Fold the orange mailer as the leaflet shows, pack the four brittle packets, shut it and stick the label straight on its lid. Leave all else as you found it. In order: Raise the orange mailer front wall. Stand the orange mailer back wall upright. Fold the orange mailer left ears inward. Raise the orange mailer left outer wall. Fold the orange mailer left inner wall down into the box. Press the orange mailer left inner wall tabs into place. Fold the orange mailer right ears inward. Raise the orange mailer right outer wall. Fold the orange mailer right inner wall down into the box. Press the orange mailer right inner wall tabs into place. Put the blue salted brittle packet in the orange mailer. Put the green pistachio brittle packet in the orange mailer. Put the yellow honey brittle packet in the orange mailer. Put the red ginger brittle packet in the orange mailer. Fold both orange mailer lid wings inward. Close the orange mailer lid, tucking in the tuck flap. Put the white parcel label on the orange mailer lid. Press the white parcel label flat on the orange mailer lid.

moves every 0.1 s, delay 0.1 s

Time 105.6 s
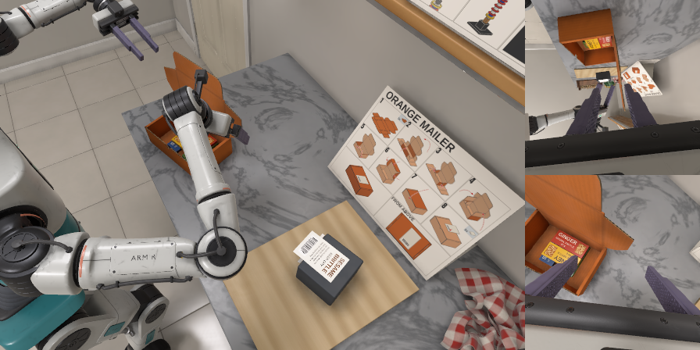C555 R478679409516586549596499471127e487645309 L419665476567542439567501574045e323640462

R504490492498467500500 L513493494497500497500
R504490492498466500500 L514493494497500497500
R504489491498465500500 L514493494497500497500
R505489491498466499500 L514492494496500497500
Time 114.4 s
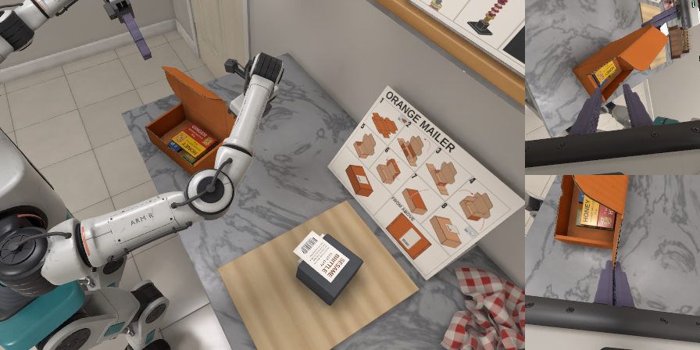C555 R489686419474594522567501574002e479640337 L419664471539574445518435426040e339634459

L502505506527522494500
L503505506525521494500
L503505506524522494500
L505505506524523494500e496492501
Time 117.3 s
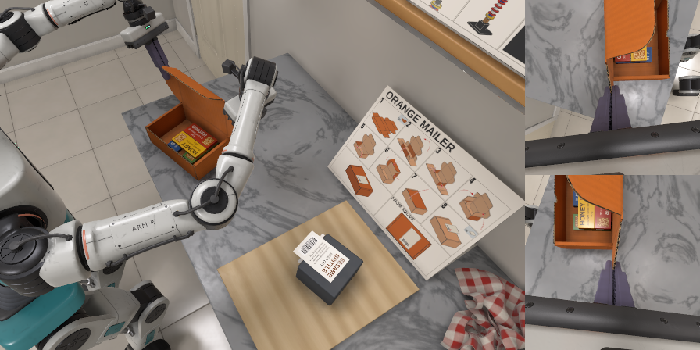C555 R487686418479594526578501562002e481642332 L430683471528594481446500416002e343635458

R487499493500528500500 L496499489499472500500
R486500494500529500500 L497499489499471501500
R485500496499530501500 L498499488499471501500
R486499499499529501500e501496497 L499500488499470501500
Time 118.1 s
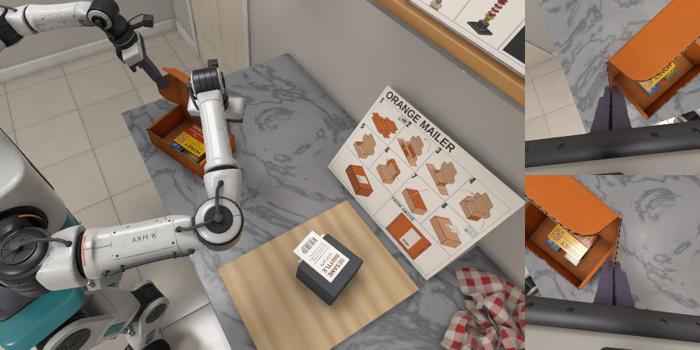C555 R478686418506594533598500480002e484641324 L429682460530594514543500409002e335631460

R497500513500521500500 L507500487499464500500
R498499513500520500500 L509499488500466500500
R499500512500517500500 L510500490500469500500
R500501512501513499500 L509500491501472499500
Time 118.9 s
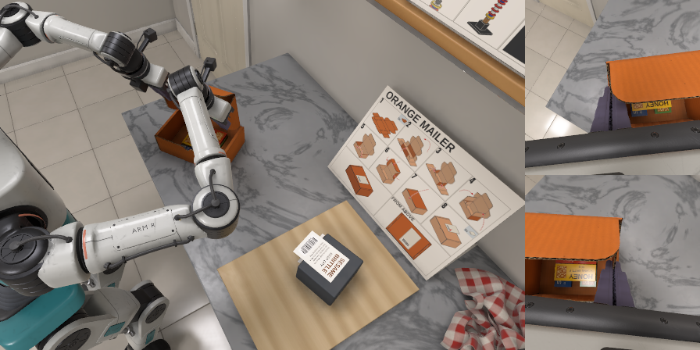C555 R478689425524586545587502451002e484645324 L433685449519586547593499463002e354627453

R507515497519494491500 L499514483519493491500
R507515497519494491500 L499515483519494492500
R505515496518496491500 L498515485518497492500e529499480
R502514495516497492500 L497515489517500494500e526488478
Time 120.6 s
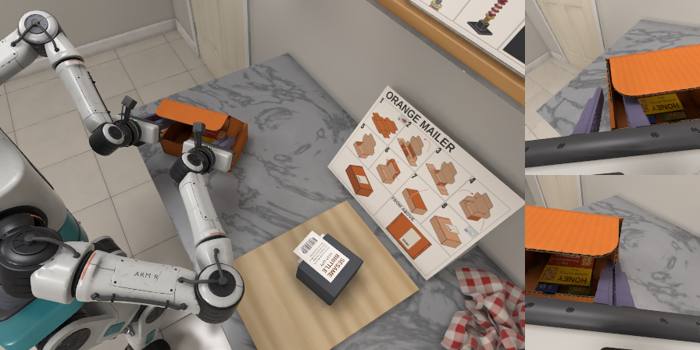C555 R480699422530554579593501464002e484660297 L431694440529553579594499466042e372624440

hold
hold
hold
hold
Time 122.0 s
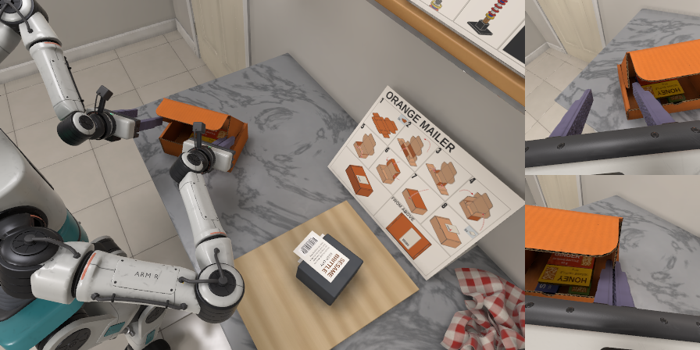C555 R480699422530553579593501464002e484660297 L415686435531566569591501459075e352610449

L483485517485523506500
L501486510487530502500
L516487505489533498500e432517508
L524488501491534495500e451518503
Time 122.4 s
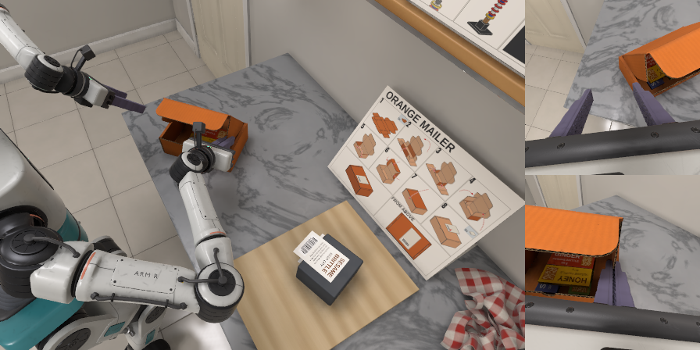C555 R480699422530554579593501464002e484660297 L411680442547580538568494427075e315614458

L526490499492534494500
L525490499492533494500
L524489499493532494500
L523490499493531494500e508526507
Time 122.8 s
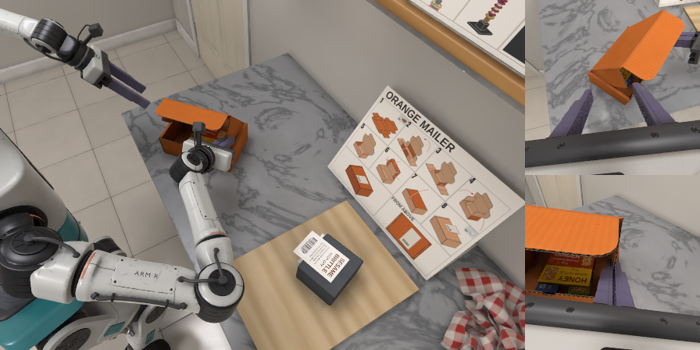C555 R480699422530554579593501464002e484660297 L420676441562578504530481407075e306620458

L522490498493531494500e521530508
L523490497492533494500e535527507
L529491492493529495500
L540498484496517496500
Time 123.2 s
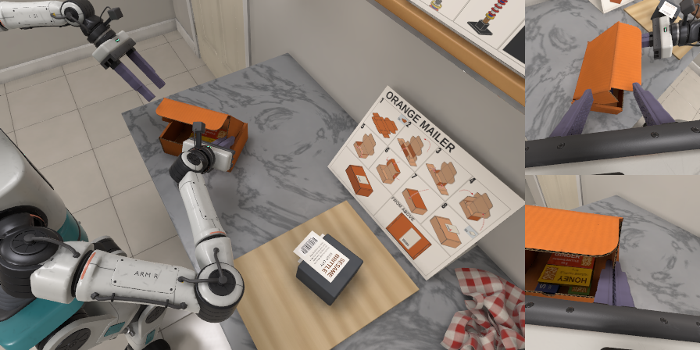C555 R480699422530554579593501464002e484659297 L432670441559570460477468408075e321633462

L549505479499506498500
L551507477
L544509479
L526513484
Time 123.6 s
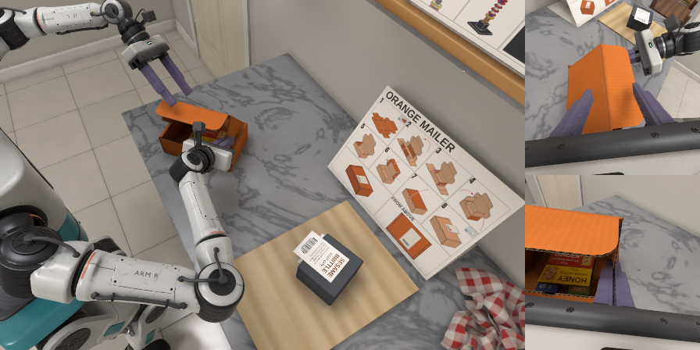C555 R480699422530554579593501464002e484660297 L453672431556568452466466412075e342635459

L510516490504499498500
L503515497512499495500
L501514502516499494500e491488502
L501514504515500494500e491491502
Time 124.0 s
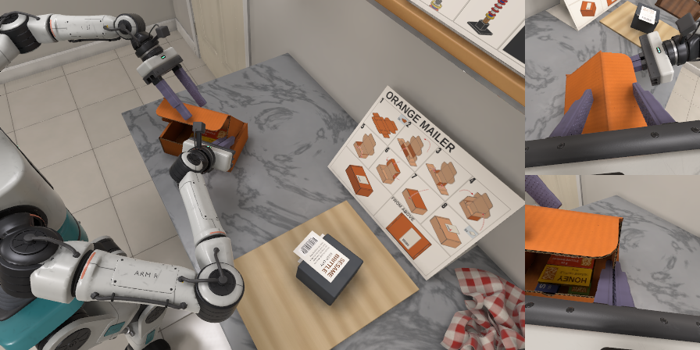C555 R480699422530553579593501464002e484660297 L458677428558569458466474410075e343635458

L502514506512500496500e495496501
L503514508507500497500
L503515510503500499500
L504515513497499501500
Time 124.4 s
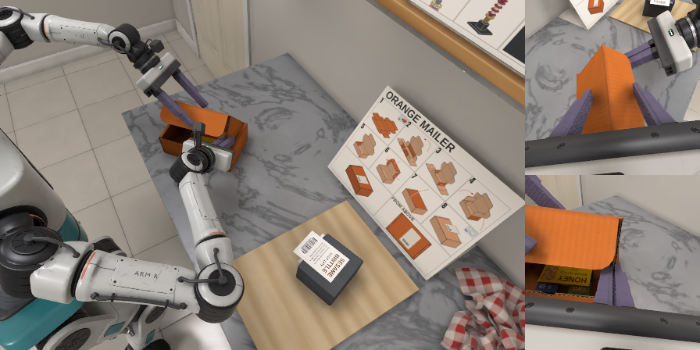C555 R480699422530553579593501464002e484660297 L458683430563571470465493407075e341633459

L505514514493500503500
L505513513491500504500
L503509510492500503500
L502505505
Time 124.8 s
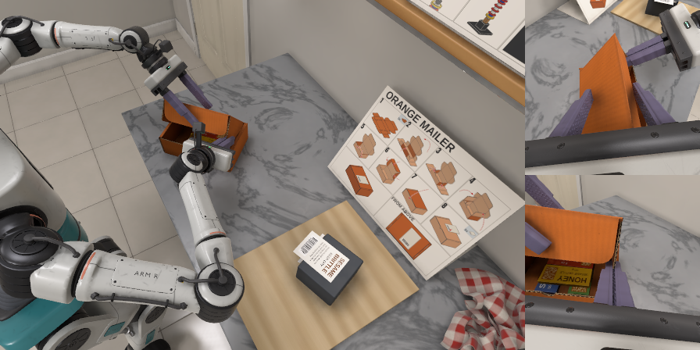C555 R480699422530553579593501464002e484660297 L460689435560571463465481408075e345640458

L500501501500499500500
L498496495504499499500
L497494492506500498500
hold
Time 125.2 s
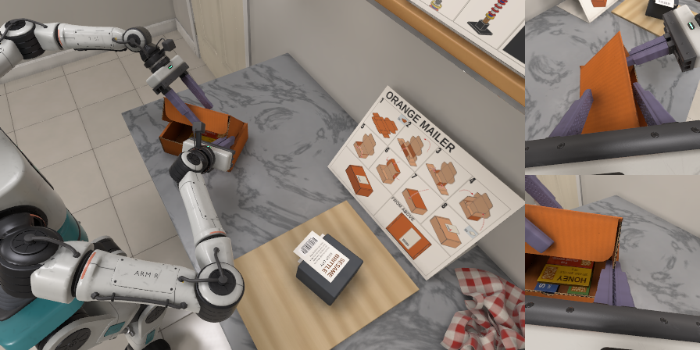C555 R480699422530554579593501464002e484660297 L460688435561571465466484408076e343638458

L499499498
hold
hold
hold
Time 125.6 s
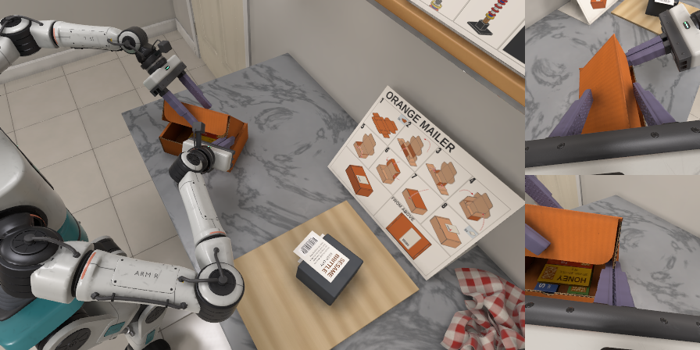C555 R480699422530554579593501464002e484660297 L460688434562571466465486407076e343638459

R500500500501500500518 L502500501
L503501502
L503501503
R499498498
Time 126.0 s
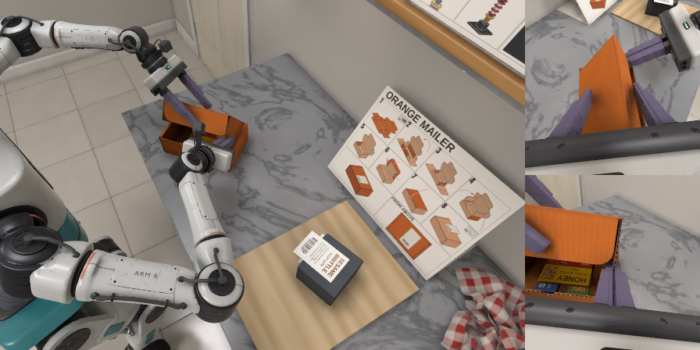C555 R480699422530553579593501464004e484660297 L460688434561571465465485408075e344638458

R495489484500500499500 L501500502501499500500
R494481471499499499500
R507484471495499502500
R521494481489499506500 L501501501
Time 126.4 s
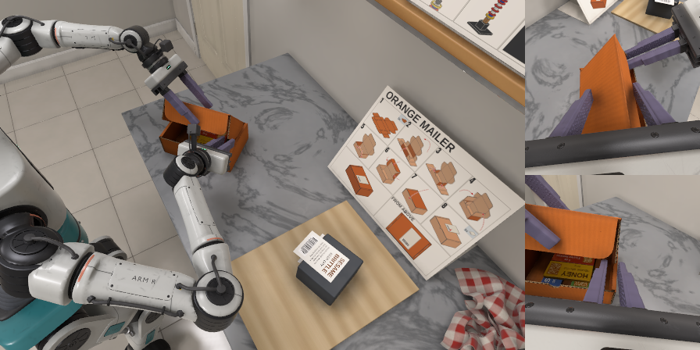C555 R479694413530554579594500465020e484654288 L460687434561571466465485407075e344638458

R523507502486498514500
R518517520486497521500
R514520527487497523500
R510518526489498521500
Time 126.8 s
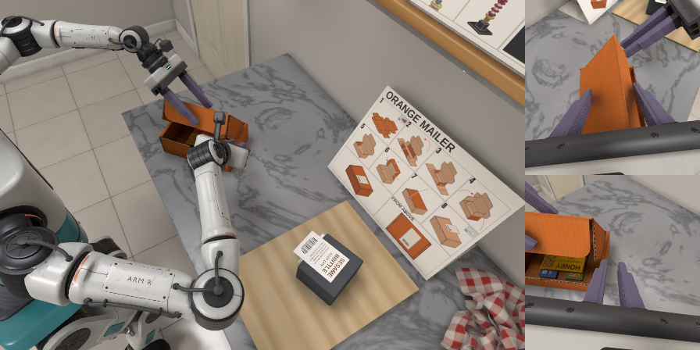C555 R488698416512574567593515467020e486650299 L460688435561571466465485407075e344638458

R504515519493499513500
R501514511
R501510505500500501500 L500505500502500499500
R501506501 L500510499505500498500
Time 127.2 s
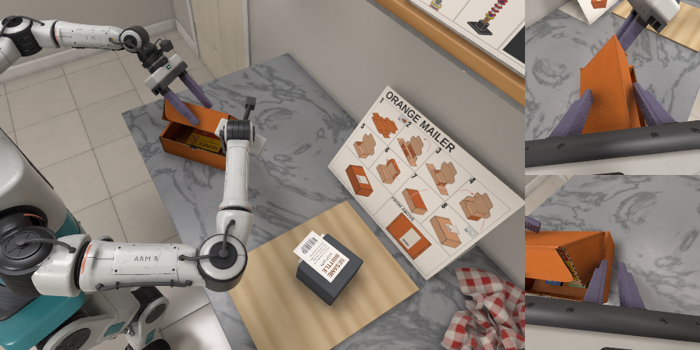C555 R490704423498580560590527466020e486652308 L461688435562571466465486407075e344638458

L499514497509500497500
L498515495513500496500
L497515494515500496500
L497515494514500496500
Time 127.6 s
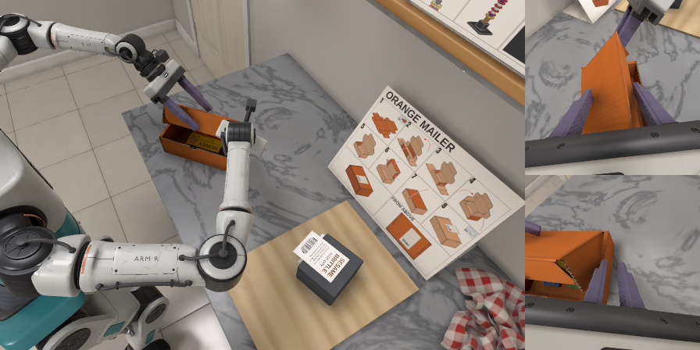C555 R490704424498580561590528467020e486652308 L460692433566571478466503406076e341634459

L497514494513500496500e500488499
L497513494511501497500e504491498
L497511494507501498500e502496499
L497509494
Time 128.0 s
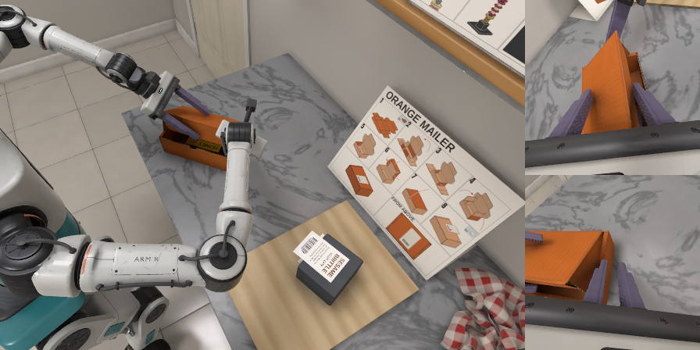C555 R490704424498579561590528467020e486652308 L459696432571570491467522408076e342631458

L497508493
L497508492497500503500
L496507491494500504500
L496506490492501504500
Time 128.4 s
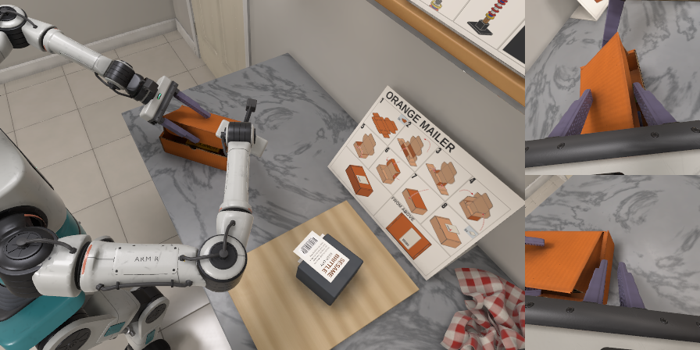C555 R490704424498580561590528467020e486652308 L459698430572569492467524409077e342631458

L496506491492501504500
L496506491492500504500
L495505487492500504500
L494504483492500504500
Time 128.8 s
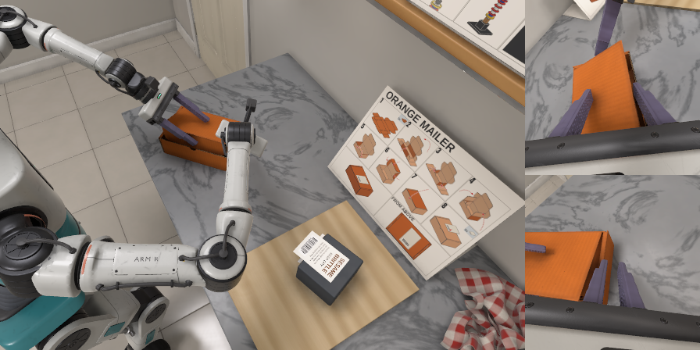C555 R490704423498579561590528467020e486652308 L458698427569571485466514407076e342632459

L494505484491500504500
L496504490492500503500
L498503496
hold
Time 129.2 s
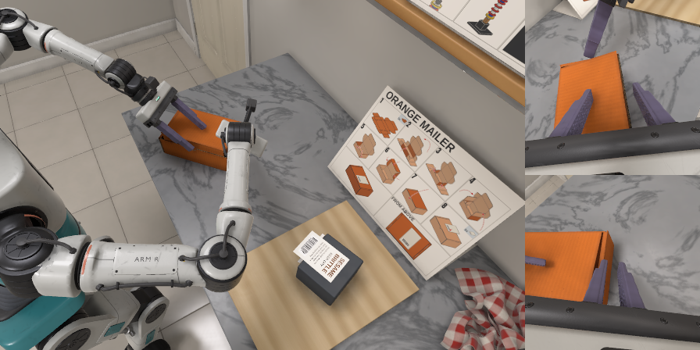C555 R490704423498579561590528467020e486652308 L456699422567571478466504406075e341633459

R500500500500500500500 L500500500500500500500
hold
hold
hold
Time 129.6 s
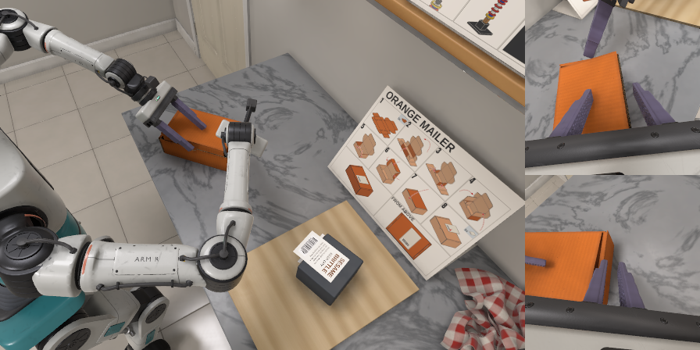C555 R490704423498579561590528467020e486652308 L456699422567571478466503406075e341633459

hold
R500502500 L500502498498500501500
R500503500 L500503495496500503500
L499506495495501504500
R501501500 L498506495494501503500
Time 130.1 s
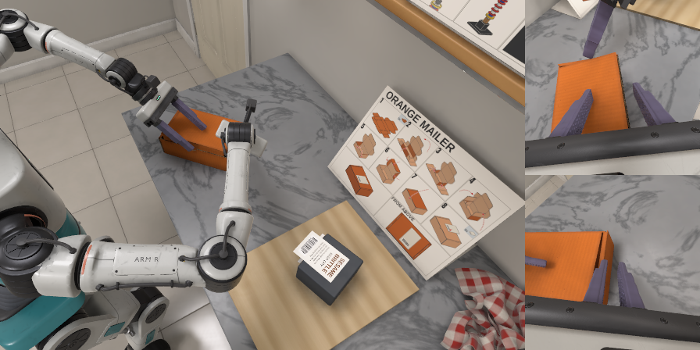C555 R490704423498579561590528467020e486652308 L456699422566572476466500406075e342634459

R503494498 L499506497495500502500
R508483494499500499500 L499505498497500501500
R517468484 L500505498
R523462474499500498500 L500506498
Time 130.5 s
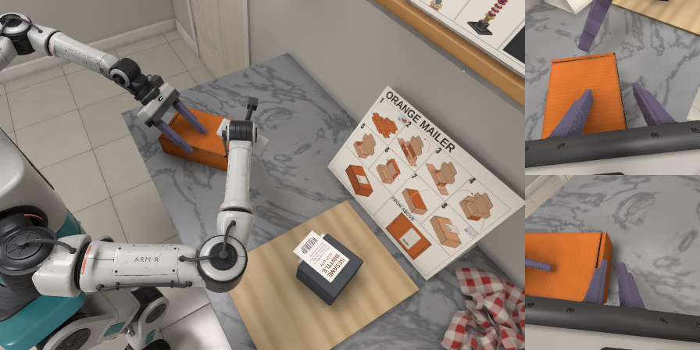C555 R491701422498580560590528467020e486651307 L456701421564572472466494406075e342637459

R522478462492503491500 L500506499
R519498452483507483500 L500505499
R517506448479510478500
R517505447479510477500 L500501499
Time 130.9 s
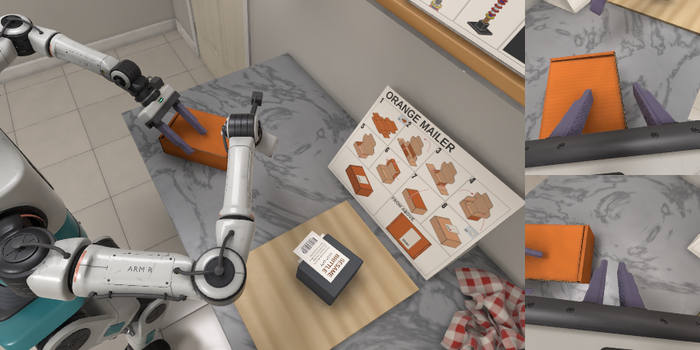C555 R501692403517587546591505458020e487642297 L456702421564571472466494406075e342638459

R518504446479510477500 L499493499
R518504445479510477500 L499481500499500501500
R516502445479510477500e501494502 L498467510500499502500
R516500446479510477500 L495461520501498505500
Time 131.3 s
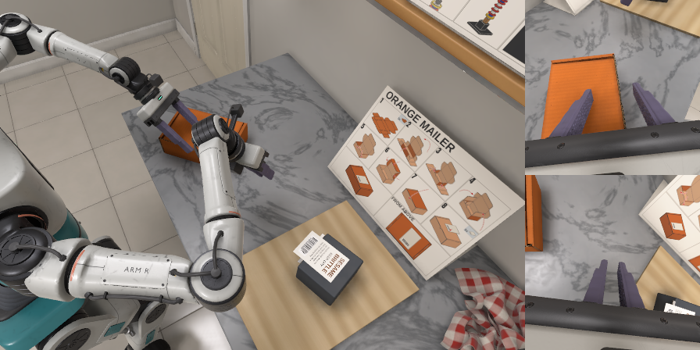C555 R508694383548586519580466451020e487640296 L455699420563572471466493406075e341636459

R515500446479510477500 L492468532502498508500
R514500447479510478500e501495509 L490479540502497509500e500492499
R512499450480510479500e501489512 L488485544502496510500e500486498
R510497457483509481500e500486514 L488487542502497510500e501488498
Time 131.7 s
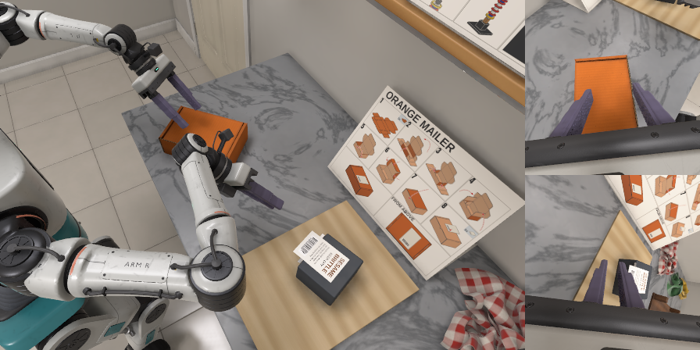C555 R515693356577562482551425459020e487637299 L451685436555580476471491405075e339628459

R506498474490505488500e500490510 L493492526502498506500e503491498
R503499491
hold
hold
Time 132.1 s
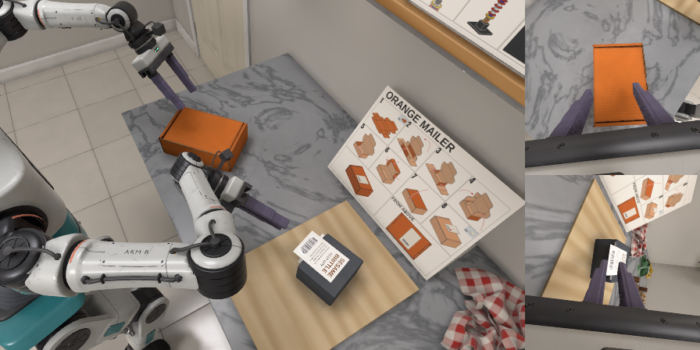C555 R518693347583547471537414466020e487635301 L449682445550584478474491404075e340625458

R509509497499501500500e500497501 L500500500500500500460
R519517493e500495497 L500500500500500500460
R522518491 L500500500500500500460
R520516490 L500500500
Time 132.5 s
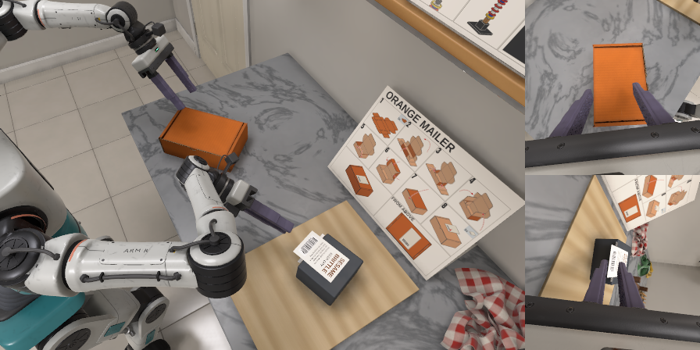C555 R523697345583547469537413466020e487634300 L449682445550584479474491404075e340625458

R515511491
R511505492 L500500500500500500460
R510503492 L500500500500500500465
R509503493
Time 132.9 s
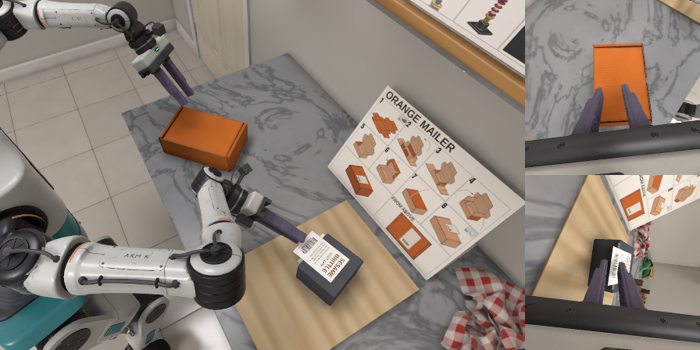C555 R529701341583547469537413466020e487635295 L449682445550584479474491404035e340625458

R505502495
hold
R500496500
R500494500
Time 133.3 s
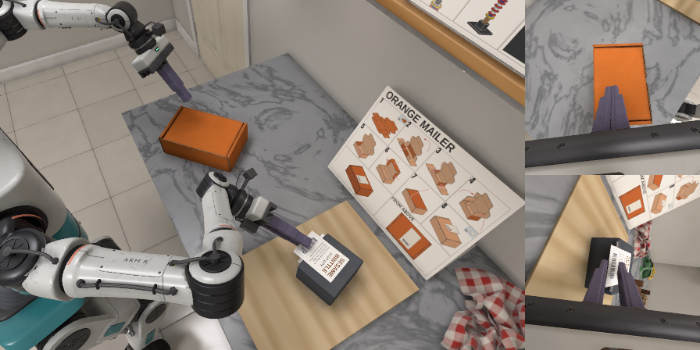C555 R531702339583547470537413466020e486635294 L449682445550584479474491404000e340625458

R500496500
hold
hold
R500500500500500500480
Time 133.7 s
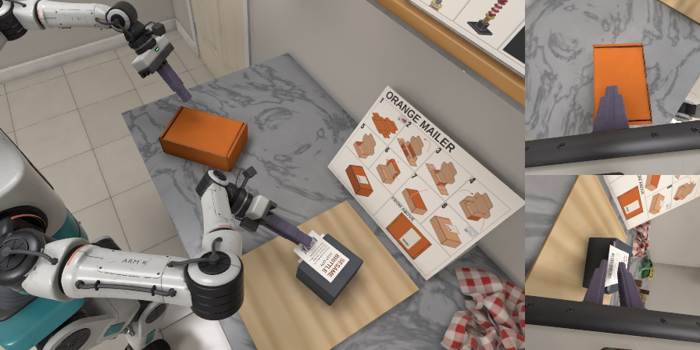C555 R531700339583547470537413466020e486635293 L449682445550584479474491404000e340625458

hold
hold
hold
hold
hold
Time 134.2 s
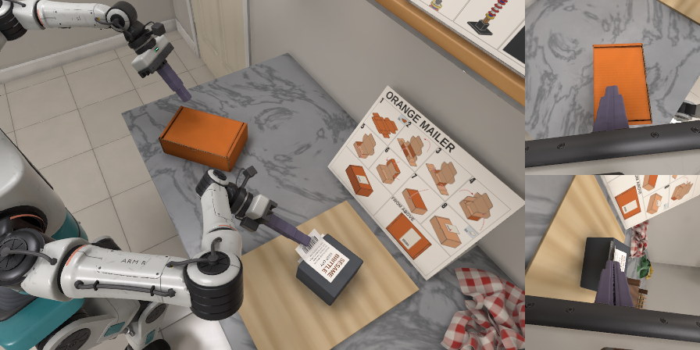C555 R532699339583546469536413467000e486635293 L449681445550584479474491404000e340625458

R501496500
R502487498
R505477496
R506473496
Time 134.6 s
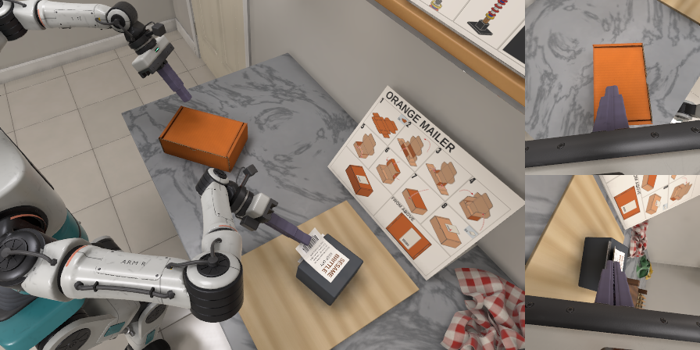C555 R532695338583547470537413467000e486633290 L449682445550584479474491404000e340625458

R504467497
R500463501499498501500e496485490
R489469518496487507500
R478479536494476514500
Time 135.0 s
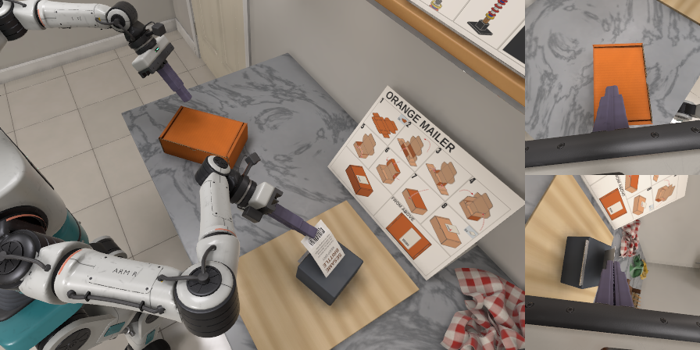C555 R533681339583549473540414469000e484627285 L449682445550584479474491404000e340625458

R472485544493470516500
R470487546494468515500
R467490546495467514500
R465493546496467513500e497492494
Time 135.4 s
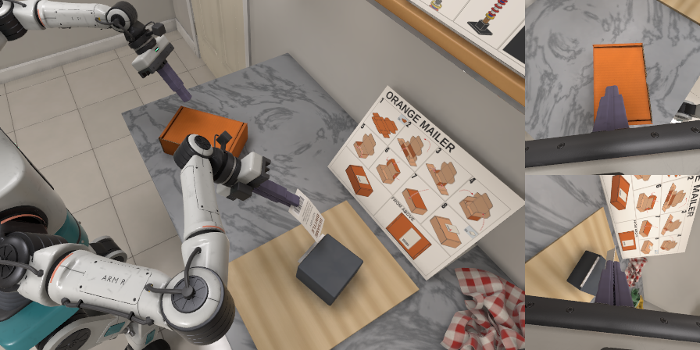C555 R520674358575566504566425502000e482624281 L449682445550584479474491404000e340625458

R463495546499466512500e496493494
R460497547501465511500
R460500545503467509500
R461502543505468507500
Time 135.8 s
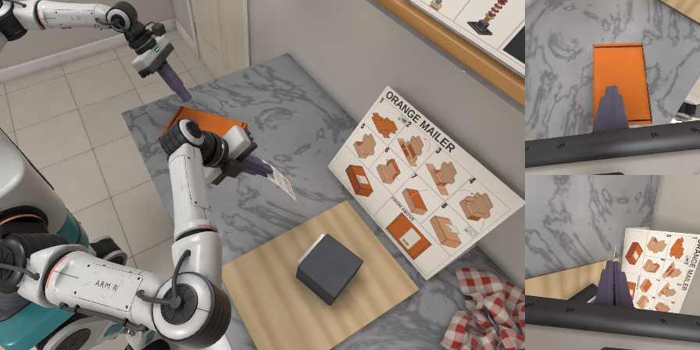C555 R503672378552577536567436539000e481622280 L449682445550584479474491404000e340625458

R458505544509467505500
R455508547512467503500e502510498
R453512548516468501500e503512501
R454515548519471499500e505516505
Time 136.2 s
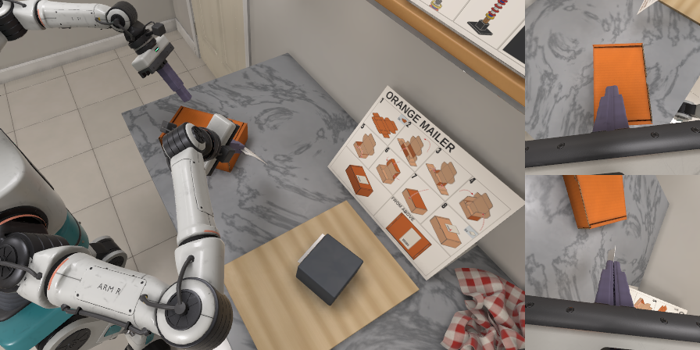C555 R484674398523572566545432558000e482626280 L449681445550584479474491404000e340625458

R461518542520477497500e506521509
R467520537520482495500e507527512
R471520530518486495500e506532514
R480516519513492496500e503530510 Le500503500
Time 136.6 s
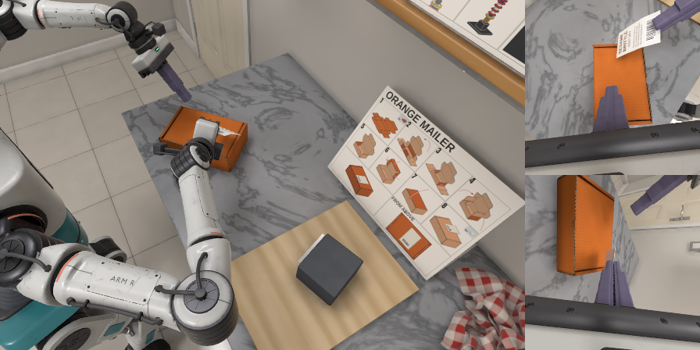C555 R468681416502549587523415547000e485637286 L449682445550584479474491404000e340625458

R489512511509496497500
R492510509507498497500
R492511509506498497500e498531503
R492510510506498497500e494541502
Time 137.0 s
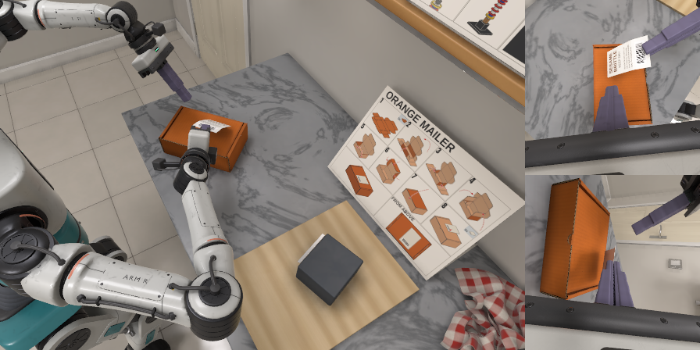C555 R463686421498537593515408537000e485649288 L449681445550584479474491404000e340626458

R492509509506499497500e490548498
R494509508506499497500e486548498
R498506504504500498500e489531498
R500502501
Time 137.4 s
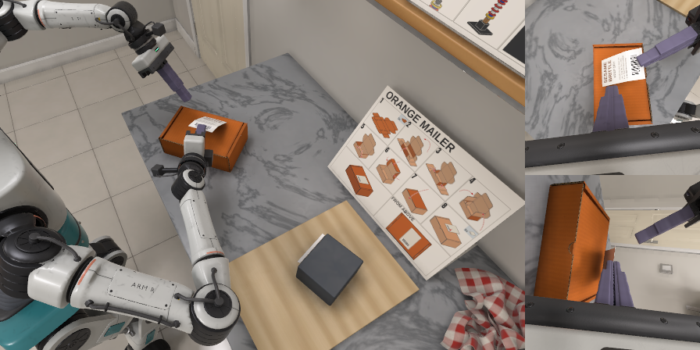C555 R460690425498529596510405529000e480666288 L449682445550584479474491404000e340625458

R499500500501500500500
hold
hold
R499506500502500500500 L511508494
